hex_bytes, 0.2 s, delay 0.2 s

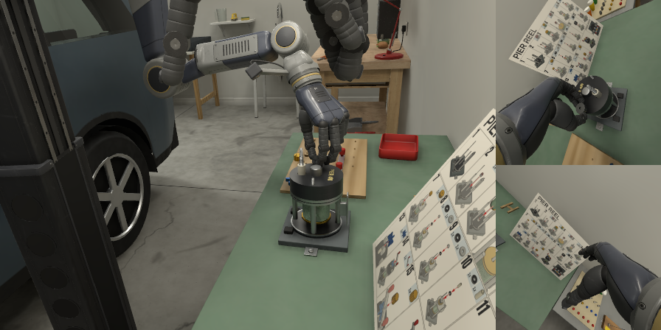R 1 41 257, 0 100 0, 100 0 -8, 96, tips 15 -12 123, 21 106 124, 4 106 125, -13 107 122, -28 104 102. L 115 294 659, 0 100 0, -44 0 90, 18, tips 15 -29 124, 24 -62 125, 7 -62 126, -10 -40 63, -21 -39 57. Base. Camera 1288, -3 42 91, 100 8 0

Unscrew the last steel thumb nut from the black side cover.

8007FA7FE8008008000008008008008008008008008008008008008008008008008038048057F88053C8F867FD7DF7F080080080080080F7FE8018017F07FA8067F2800800800
